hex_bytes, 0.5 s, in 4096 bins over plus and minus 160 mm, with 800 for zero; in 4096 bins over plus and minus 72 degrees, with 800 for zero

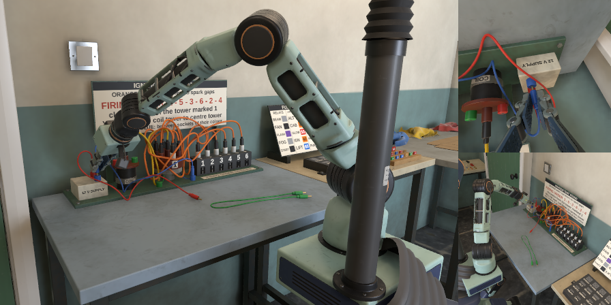R -375 281 995, -55 63 54, -70 0 -71, 11. Base. Camera 387, 0 23 97, 100 -2 0

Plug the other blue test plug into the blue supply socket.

83D7F77F1800800800FFD800800800
